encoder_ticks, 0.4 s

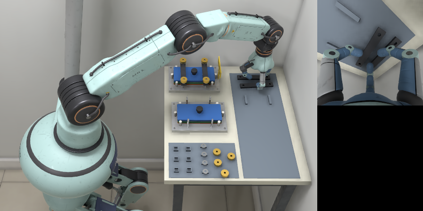R joints -24 51 55 -5 65 -67, 578 272 23, 0 0 -100, -5 100 0, 38, tips 0 -27 133, 23 13 133, -23 13 133. Torso joints 192. Base. Camera 194 -843 1209, 0 64 -77, 100 -1 -1
1769,2623,2675,1991,2783,1287,38,0,-27,133,23,13,133,-23,13,133,192,0,0,2048

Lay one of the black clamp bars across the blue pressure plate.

1773,2647,2670,1991,2764,1286,38,0,-28,132,23,13,133,-23,13,133,192,0,0,2048
